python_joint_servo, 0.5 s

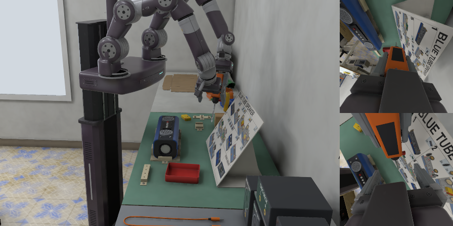R joints -12 24 37 93 62 37 -133, 425 6 253, 0 54 -84, 100 0 0, 94. L joints -2 22 23 104 44 38 54, 427 85 289, 0 -42 -91, 100 -1 0, 46. Torso joints 853. Base. Camera 830 -1396 697, -37 87 -33, 92 40 1
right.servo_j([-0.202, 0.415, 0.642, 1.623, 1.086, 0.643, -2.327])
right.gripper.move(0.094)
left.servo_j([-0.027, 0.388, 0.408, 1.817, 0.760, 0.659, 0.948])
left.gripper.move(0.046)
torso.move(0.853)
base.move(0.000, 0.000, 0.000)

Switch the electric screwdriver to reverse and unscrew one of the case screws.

right.servo_j([-0.202, 0.411, 0.645, 1.626, 1.089, 0.642, -2.330])
left.servo_j([-0.027, 0.383, 0.409, 1.822, 0.762, 0.660, 0.945])
left.gripper.move(0.036)
base.move(-0.078, 0.000, 0.002)
